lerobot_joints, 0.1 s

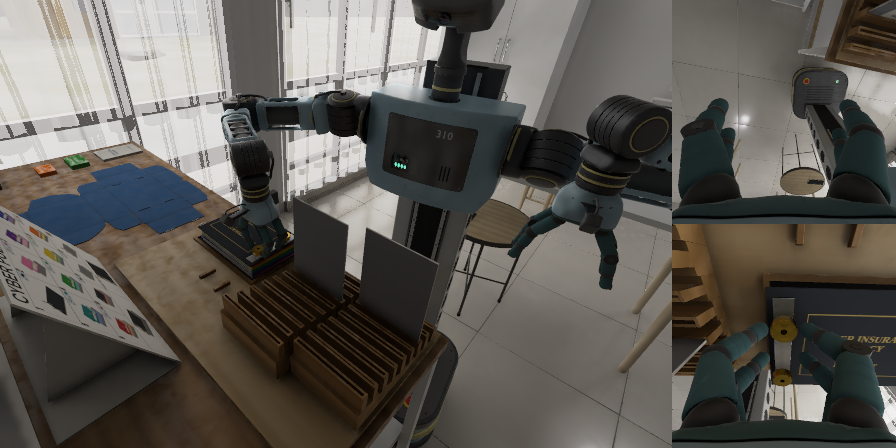R joints 73 71 -76 124 -92 94 -29, 374 -259 84, -8 1 -100, -14 -99 0, 32, tips 19 -24 131, 19 25 131, -19 25 131, -19 -25 131. L joints 128 92 -95 141 -64 111 -36, 273 299 234, 0 0 -100, 0 -100 0, 112, tips 19 66 131, 19 -66 131, -19 -66 131, -19 66 131. Torso joints 639. Base. Camera 854 209 576, -72 -42 -55, -53 85 5
{"right_j1.pos": 73.0, "right_j2.pos": 70.9, "right_j3.pos": -75.9, "right_j4.pos": 124.2, "right_j5.pos": -91.7, "right_j6.pos": 93.6, "right_j7.pos": -29.4, "right_grip.pos": 29, "right_thumb_x.pos": 19.0, "right_thumb_y.pos": -23.9, "right_thumb_z.pos": 131.4, "right_index_x.pos": 18.6, "right_index_y.pos": 24.6, "right_index_z.pos": 131.0, "right_middle_x.pos": -18.6, "right_middle_y.pos": 24.5, "right_middle_z.pos": 131.0, "right_ring_x.pos": -18.6, "right_ring_y.pos": -25.0, "right_ring_z.pos": 131.1, "left_j1.pos": 127.8, "left_j2.pos": 91.9, "left_j3.pos": -95.4, "left_j4.pos": 141.4, "left_j5.pos": -64.3, "left_j6.pos": 110.5, "left_j7.pos": -35.7, "left_grip.pos": 100, "left_thumb_x.pos": 18.6, "left_thumb_y.pos": 66.1, "left_thumb_z.pos": 131.0, "left_index_x.pos": 18.6, "left_index_y.pos": -66.1, "left_index_z.pos": 131.0, "left_middle_x.pos": -18.6, "left_middle_y.pos": -66.1, "left_middle_z.pos": 131.0, "left_ring_x.pos": -18.6, "left_ring_y.pos": 66.1, "left_ring_z.pos": 131.0, "t1.pos": 638.5, "forward.pos": 0.0, "left.pos": 0.0, "turn_left.pos": 0.0}

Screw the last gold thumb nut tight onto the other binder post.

{"right_j1.pos": 73.2, "right_j2.pos": 70.9, "right_j3.pos": -76.7, "right_j4.pos": 124.1, "right_j5.pos": -93.6, "right_j6.pos": 95.0, "right_j7.pos": -60.0, "right_grip.pos": 29, "right_thumb_x.pos": 19.0, "right_thumb_y.pos": -23.7, "right_thumb_z.pos": 130.8, "right_index_x.pos": 18.6, "right_index_y.pos": 25.1, "right_index_z.pos": 131.7, "right_middle_x.pos": -18.6, "right_middle_y.pos": 24.9, "right_middle_z.pos": 131.1, "right_ring_x.pos": -18.6, "right_ring_y.pos": -25.6, "right_ring_z.pos": 130.9, "left_j1.pos": 127.6, "left_j2.pos": 92.1, "left_j3.pos": -95.6, "left_j4.pos": 141.6, "left_j5.pos": -64.6, "left_j6.pos": 110.3, "left_j7.pos": -35.8, "left_grip.pos": 100, "left_thumb_x.pos": 18.6, "left_thumb_y.pos": 66.1, "left_thumb_z.pos": 131.0, "left_index_x.pos": 18.6, "left_index_y.pos": -66.1, "left_index_z.pos": 131.0, "left_middle_x.pos": -18.6, "left_middle_y.pos": -66.1, "left_middle_z.pos": 131.0, "left_ring_x.pos": -18.6, "left_ring_y.pos": 66.1, "left_ring_z.pos": 131.0, "t1.pos": 640.3, "forward.pos": -0.2, "left.pos": 0.0, "turn_left.pos": 0.0}
